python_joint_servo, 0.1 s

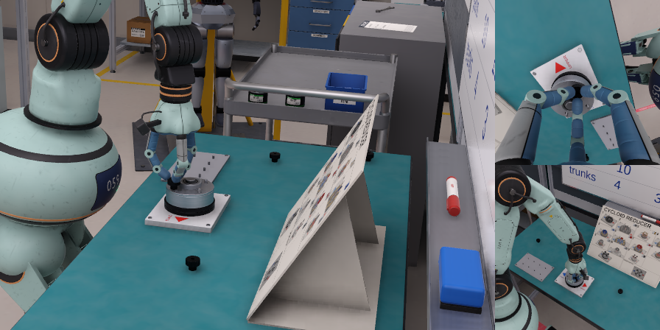R joints 33 10 137 10 26 -166, 249 -176 86, 0 0 -100, -56 83 0, 11, tips 0 -13 144, 13 7 144, -12 7 144. Torso joints 262. Base. Camera 662 -1606 656, -17 92 -34, 98 20 5
arm.servo_j([0.581, 0.172, 2.396, 0.179, 0.457, -2.903])
arm.gripper.move(0.011)
arm.move_thumb(0.000, -0.013, 0.144)
arm.move_index(0.013, 0.007, 0.144)
arm.move_middle(-0.012, 0.007, 0.144)
torso.move(0.262)
base.move(0.000, 0.000, 0.000)

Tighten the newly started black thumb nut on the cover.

arm.servo_j([0.581, 0.178, 2.395, 0.180, 0.452, -2.903])
arm.gripper.move(0.000)
arm.move_thumb(0.000, -0.009, 0.143)
arm.move_index(0.005, 0.003, 0.141)
arm.move_middle(-0.005, 0.002, 0.141)
